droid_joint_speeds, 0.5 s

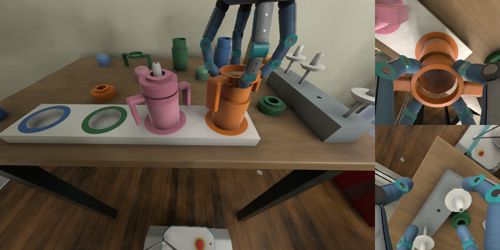R joints 81 90 -75 131 99 -80 -21, 346 -334 954, 0 0 -100, 20 98 0, 78, tips 0 -46 123, 46 0 123, 0 45 123, -45 0 123. L joints 94 15 -75 90 -86 84 90, 358 -71 924, -6 -5 -100, 100 -6 -5, 56, tips 0 34 123, 34 0 123, 0 -35 123, -35 0 123. Torso joints 407. Base. Camera 158 3 1001, 71 2 -71, 3 -100 0

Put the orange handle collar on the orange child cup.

[0.00, 0.00, 0.00, 0.00, 0.00, 0.00, 0.00, 0.38, 0.000, 0.000, 0.000, 0.000, 0.000, 0.000, 0.000, 0.000, 0.000, 0.000, 0.000, 0.000, -0.03, -0.01, -0.01, -0.02, 0.00, -0.02, -0.01, 0.67, 0.000, 0.000, 0.000, 0.000, 0.000, 0.000, 0.000, 0.000, 0.000, 0.000, 0.000, 0.000, 0.000, 0.000, 0.000, 0.000]
